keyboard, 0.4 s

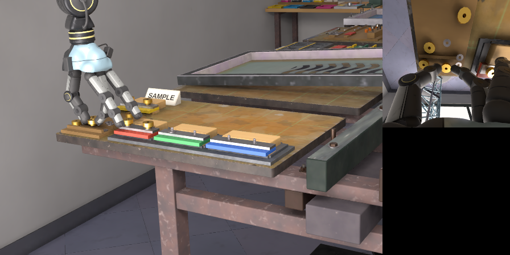R -262 388 1476, 2 100 -1, 84 -3 -54, 20, tips 0 -23 176, 30 114 166, 0 20 178, -30 108 169. Base. Camera 431, -2 28 96, 100 6 0

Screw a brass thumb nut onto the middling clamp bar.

> d9 r23 s6 q15 x15 index 0 -4 2
